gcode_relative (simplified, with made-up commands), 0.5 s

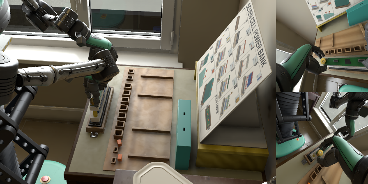R 387 -60 923, 0 2 -100, -46 89 2, 32, tips 15 23 124, 24 71 125, 6 70 125, -10 41 66, -21 39 60. L 386 114 923, 2 -1 -100, -88 -47 -1, 32, tips 15 -24 124, 24 -71 125, 7 -71 125, -10 -41 66, -21 -39 59. Base. Camera 626 -1024 1714, -8 79 -61, 99 11 0

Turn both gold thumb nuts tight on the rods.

T1 G91 G1 X1.0 Y0.7 Z-0.2 A0.0 B0.1 C21.3 S33.0
T2 G91 G1 X0.5 Y-0.4 Z0.5 A-0.3 B0.9 C21.1 S32.3
